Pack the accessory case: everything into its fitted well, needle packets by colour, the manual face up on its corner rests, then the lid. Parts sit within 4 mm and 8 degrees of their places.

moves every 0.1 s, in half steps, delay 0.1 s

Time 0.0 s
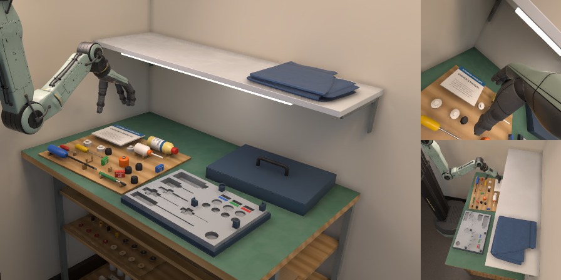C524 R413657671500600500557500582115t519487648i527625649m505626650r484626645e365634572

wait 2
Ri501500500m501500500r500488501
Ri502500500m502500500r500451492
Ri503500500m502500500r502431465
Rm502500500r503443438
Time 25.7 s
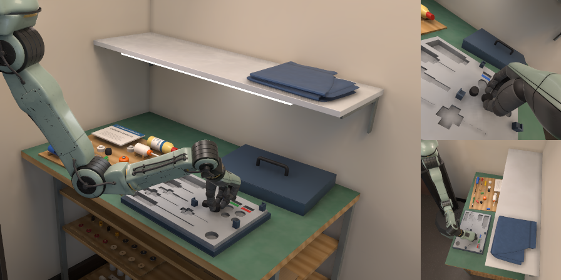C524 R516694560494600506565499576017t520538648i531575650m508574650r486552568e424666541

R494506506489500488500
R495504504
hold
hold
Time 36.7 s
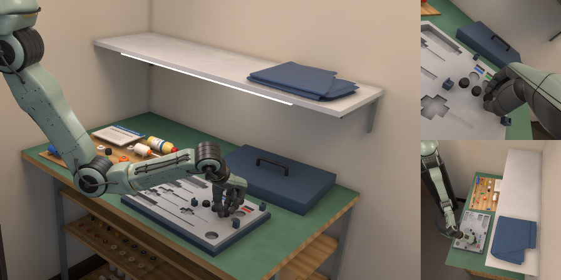C524 R523695554501600500565500576019t519537649i531575650m508575650r486552567e426665540

Rt500494500i500505500m500506500r500499503
Rt501493500m500504500r500497507
R498502499t501496500i499501500m501500500r500497508
R497484501t501494500i499503500m500502500r500499506
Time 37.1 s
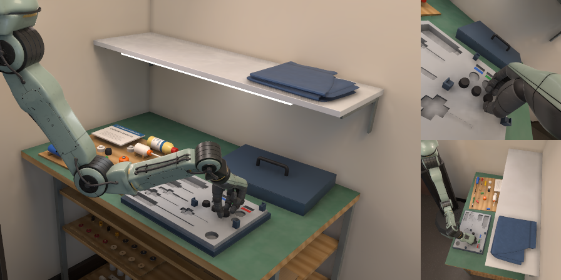C524 R523695555501600500565500576028t519533648i531579650m508580650r486550571e426664540

R494460506t501494500i500504500m500503500r500500505
R475446524t500498500
R451446545500502500500r500500503
R433464561t500502500
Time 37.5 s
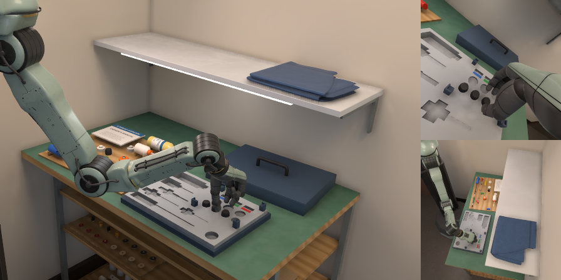C524 R519687558501600500565499576037t520527648i531583650m508583650r486549579e424666542

R424486572
R420500574501502503500
R420502574
R420502574500502500500
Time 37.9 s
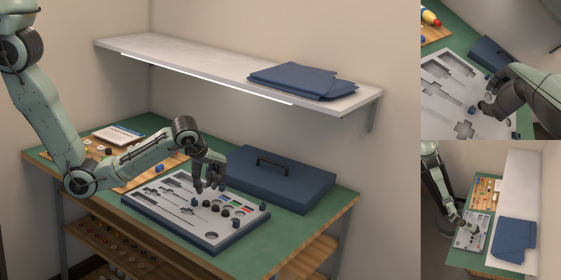C524 R504683571501600500566500575035t520529648i531583650m508583650r486549580e414671547

R420500574500502500500
R421500572501502503500
R421500572501502503500
R421502572502502501500
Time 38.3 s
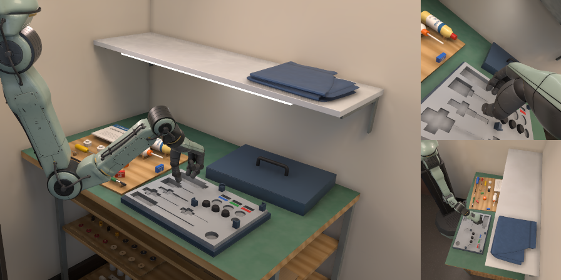C524 R487683588501600499568500574035t520529648i531583650m508583650r486549580e400675552

R421500572502502501500
R421500572
R421500572502502501500
R421500572
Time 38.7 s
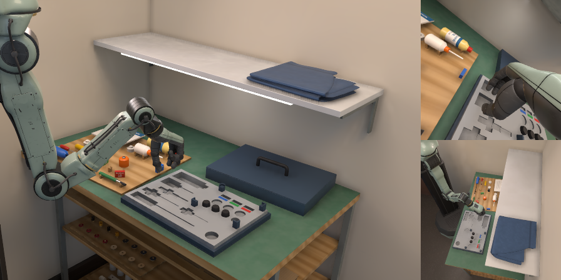C524 R469683604501600499569500572035t520529648i531583650m508583650r486549580e387678553

R421500572502502501500
R421500572
R424500572
R426500569502502501500
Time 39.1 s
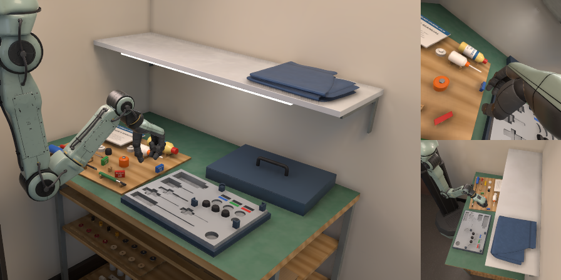C524 R449683622501600499570500571035t520529648i531583650m508583650r486549580e379678553

R426502569
R422502571501502503500
R421500572
R421498572502502501500
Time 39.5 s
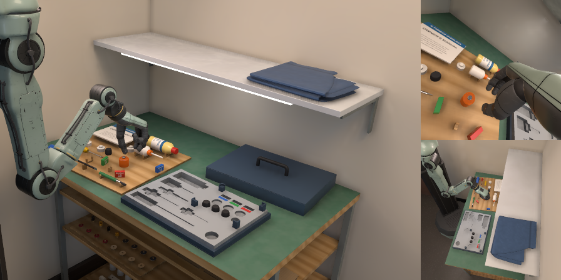C524 R432684638501600499572500569035t520529648i531583650m508583650r486549580e379678556

R421500572
R424504572
R426510569502502501500
R445522550
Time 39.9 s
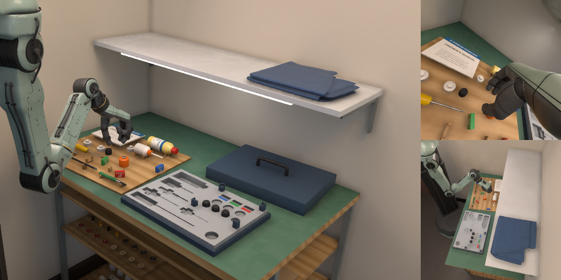C524 R417684652501600499573500569035t520529648i531583650m508583650r486549580e378678562

R471534526
R489530509
hold
hold
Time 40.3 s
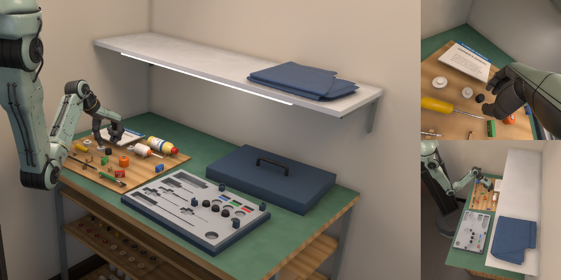C524 R409690659501600500573500568035t520529648i531583650m508583650r486549580e377678563

R500500500
R500502500
hold
hold
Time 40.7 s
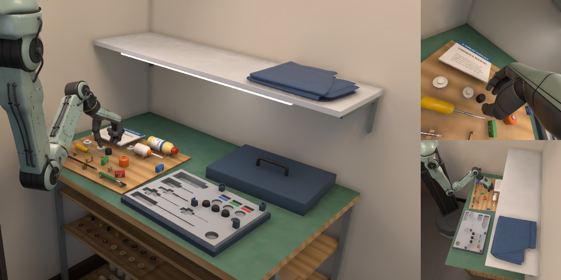C524 R409690659500600500573500568035t520529648i531583650m508583650r486549580e377678563

R501508506
R501522517499500502500
R501530520
R501532510
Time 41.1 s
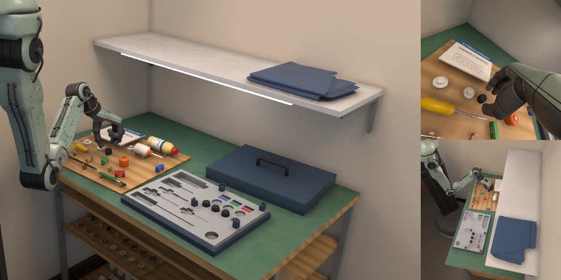C524 R409693662500600499573501568035t520529648i531583650m508583650r486549580e377677564

R501524503
R500510500
hold
hold
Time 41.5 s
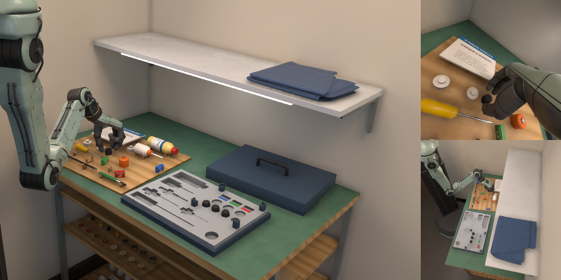C524 R409698662500600499573501568035t520529648i531583650m508583650r486549580e377678563

R500504500t500501500i500498500m500498500
R500508500t500505500i500494500m500494500
Rt500508500i500491500m500491500
R501502498t500510500i500490500
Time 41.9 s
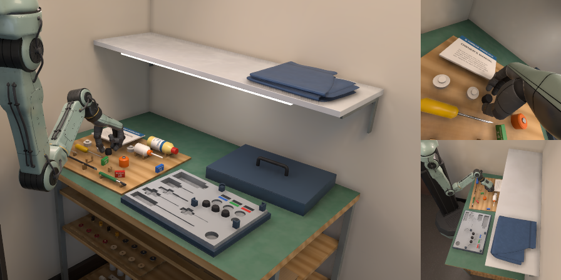C524 R409699662500600499573501568028t520532648i531579650m508579650r486549580e377678562

Rt500509500i500494500m500495500
R500500500t500499500i499499500m500499500
Rt500502499i499499499m500497499r500500499
Rt500506497i499496498m500496497r500500496
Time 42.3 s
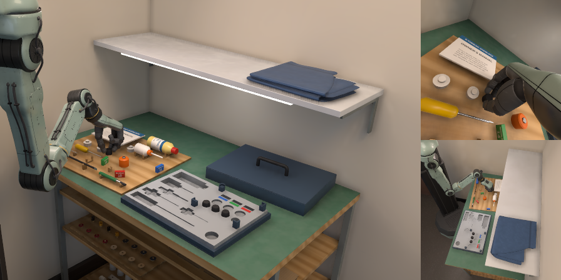C524 R409699662500600500573500568018t520537649i531574651m508575651r486549580e377678562

R500498500t500509497m500495497
R498492499m500496498r500500496
R501472498t500509498i499496499m500495499r500500497
R505454496r500500497
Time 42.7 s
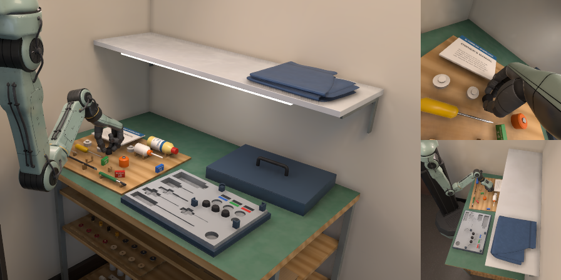C524 R409698662500600500573501568017t520537648i531573649m508573649r486549576e377678562

R521434483r500501497
R539426463
R559446443498500499500r500501497
R575474430
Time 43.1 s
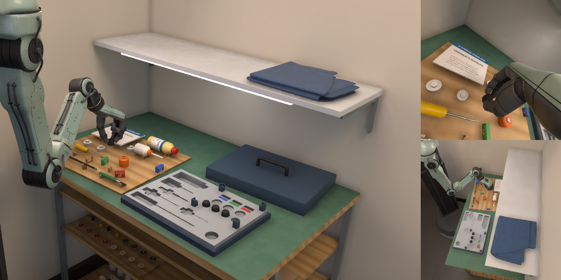C524 R414685658500600500573500568017t520537648i530572650m508573650r486550572e379677566

R581492424497500498500i500496499r500501497
R581500424
R581502424498500496500
R580500423
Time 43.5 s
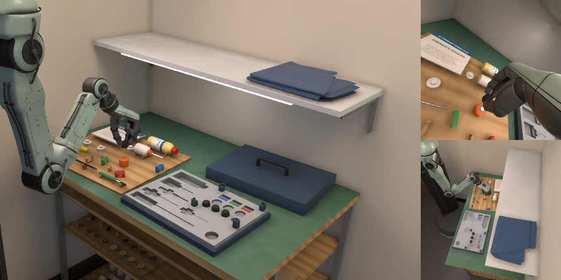C524 R433682640501600499573500568017t520537648i531572650m508573650r486551568e380678558

R580500423498502496500
R580500426496502495500
R580500426
R580500426497500498500
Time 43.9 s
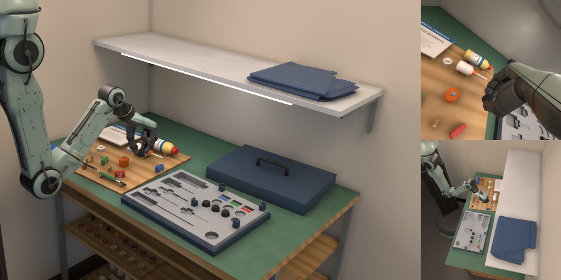C524 R451681623503600498573499568017t520537648i531572650m508573650r486551568e382678555

R581500424497500498500
R581500424498500496500
R581500424496502495500
R578500425
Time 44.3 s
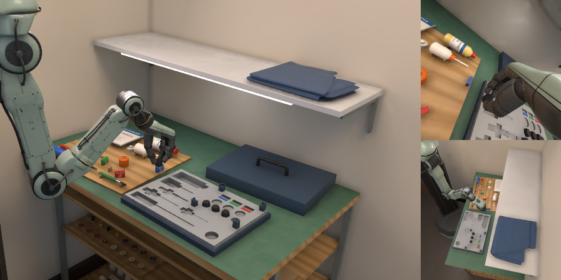C524 R467682608504600497573499568017t520537648i531572650m508573650r486551568e386678555

R580500426497500498500
R581500424497500498500
R581500424498500496500
R580500426498502496500
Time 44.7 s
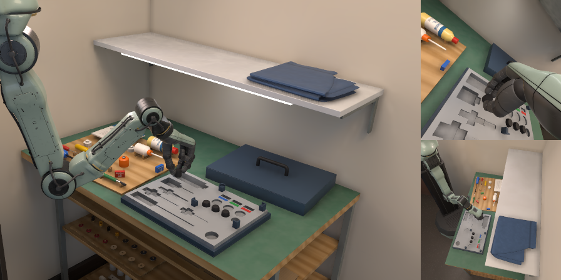C524 R487682589506600495573499568017t520537648i531572650m508573650r486551568e399676553

R578498425498502496500
R580498426496500495500
R580500426
R581500424
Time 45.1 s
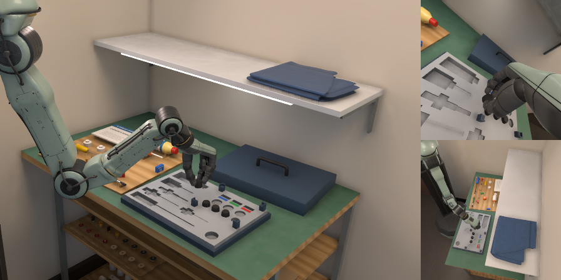C524 R502682575508600494573499568017t520537648i531572650m508573650r486551568e408673550

R581498424497502498500
R580500426496502495500
R575512430
R565526438498500496500
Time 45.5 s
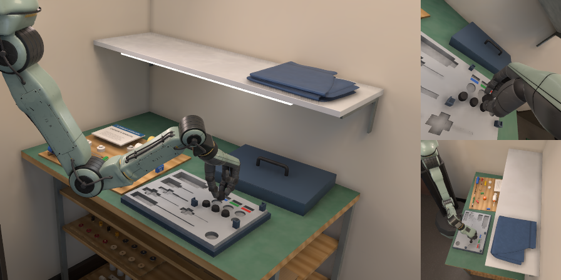C524 R520682558509599492573499568017t520537648i531572650m508573650r486551568e422667544

R543536461
R517540485
R504526498
hold
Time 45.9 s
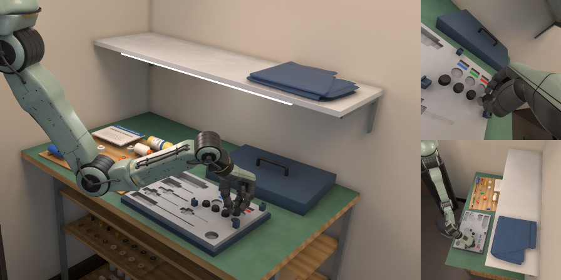C524 R530689548510599492573499568017t520537648i531572650m508573650r486551568e427664540

hold
R497510501499500497500
R496518502
R496516502499500497500
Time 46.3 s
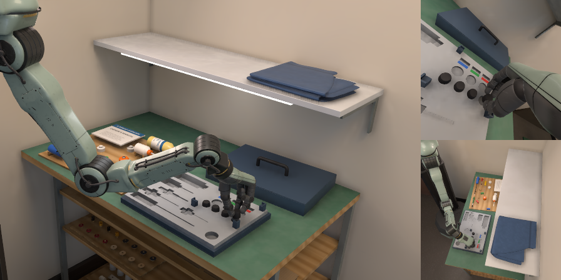C524 R530691548511599491573498568017t520537648i531572650m508573650r486551568e426665541

R499510502t501509498i499497499r500501499
R498506503
R495502504
R500502500506500506500
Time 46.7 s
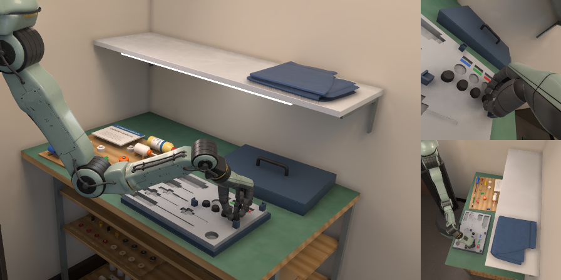C524 R530694549512599491573497568017t520537648i531572650m508573650r486552567e424666541

R505504496512500515500
R506506494513500516500t501507498
R505508496509500511500t501506499i500498500m500496499
R504502498506500506500
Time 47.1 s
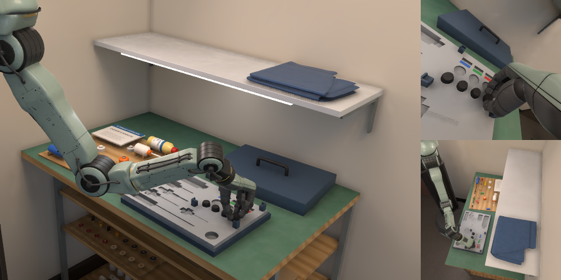C524 R530694548504600497574499568017t520537648i531572650m508573650r486552567e428663539

Rr500500501
hold
R500500500
Rt500504499m500497499
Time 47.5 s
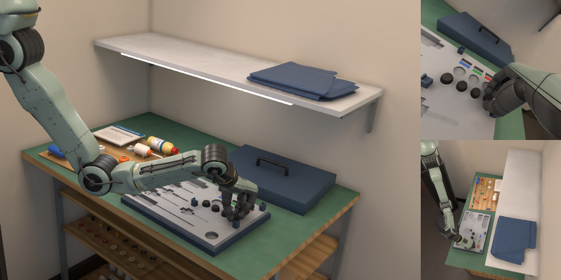C524 R530695548501600500574499568017t520537649i531573650m508573650r486552568e430662538

R500504500t500501500i500499500m500499500
R500506500t500499500i500501500m500501500
hold
Rt500499500i500501500m500501500
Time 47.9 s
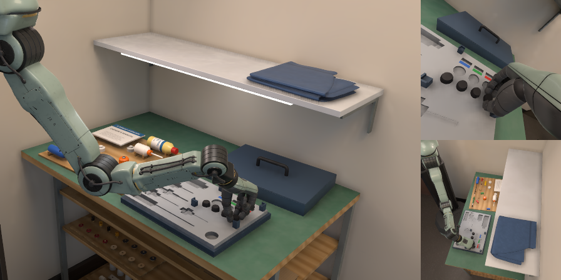C524 R530695548501600500574499568018t520536649i531573650m508574651r486552568e429662538

Rt500498500i500501500m500501500
Rt500496500i500504500m500503500
Rt500493500i500508499m500507499r500498503
Rt499493500i499508499m500505499r500498506
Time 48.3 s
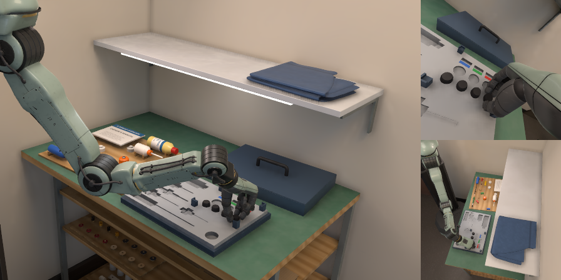C524 R530695548501600500574499568021t520535648i531575650m508576651r486552568e430662538

Rt499495501i499503500m500501500r500499506
R496484502t499493500i500502500m500502500r500499506
R493460507t499490500i500504500m500505500r500499505
R478446526t500495500i500505500m500506500r500499504
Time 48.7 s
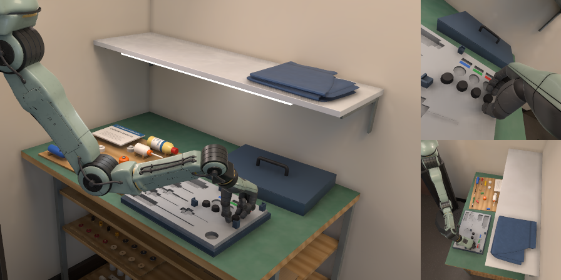C524 R530694548501600500574499568034t520528649i530582650m508581650r486550575e429662538

R459446552t501500500
R441466571t500503500
R432488582t500502500
R429500585r500500501
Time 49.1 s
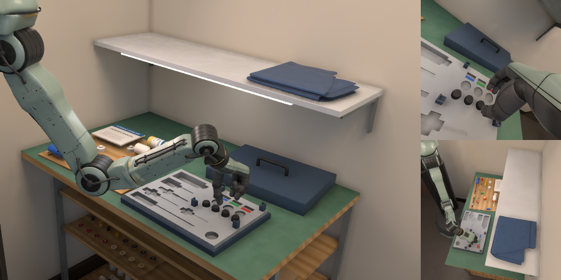C524 R522684558502600500574499568043t520525648i530587650m508586650r486549579e425665543

R430500583
R430500583
R430502583
R429502585501498503500
